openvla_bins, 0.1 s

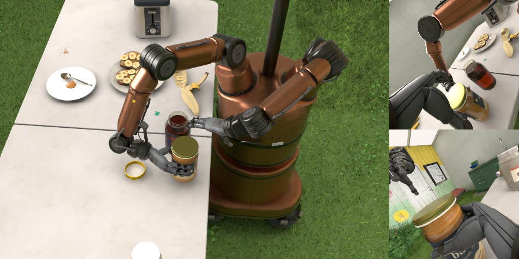R -38 94 1623, 94 -7 33, 28 72 -63, 81, tips 12 -11 103, 17 88 104, 2 86 106, -11 87 103. L 49 21 1548, -20 54 82, 87 47 -10, 81, tips 13 31 89, 18 -110 90, 4 -110 91, -10 -111 87. Camera 1399, 3 -66 -75

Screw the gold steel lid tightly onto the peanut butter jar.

114 127 125 129 138 138 222 128 128 128 128 128 128 128 128 128 128 128 128 146 123 128 128 121 120 255 128 128 128 128 128 128 128 128 128 128 128 128
